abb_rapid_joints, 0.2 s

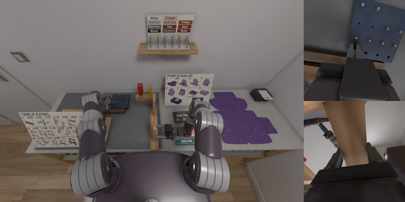R joints 13 81 32 77 -102 -87 -10, 338 -29 138, 2 100 -1, -100 2 0, 70. L joints 18 94 -10 57 19 18 -35, 637 352 55, 37 1 -93, 1 -100 -1, 6. Torso joints 859. Base. Head -1 53. Camera 18 -2 926, 60 -1 -80, -2 -100 0
T_ROB_R: MoveAbsJ [13.2,80.9,31.8,77.1,-101.7,-87.4,-9.8], vmax, fine, tool0;
T_ROB_R: g_MoveTo 69.7;
T_ROB_L: MoveAbsJ [18.1,94.1,-10.4,57.5,19.5,18.5,-35.3], vmax, fine, tool0;
T_ROB_L: g_MoveTo 6.3;
Set_torso [858.6];
Set_base [0.0,0.0,0.0];
Set_head [-1.3,53.0];

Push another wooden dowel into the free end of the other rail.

T_ROB_R: MoveAbsJ [13.0,80.9,31.8,76.9,-101.7,-87.4,-10.1], vmax, fine, tool0;
T_ROB_R: g_MoveTo 59.4;
T_ROB_L: g_MoveTo 0.2;
Set_base [0.1,0.0,0.0];
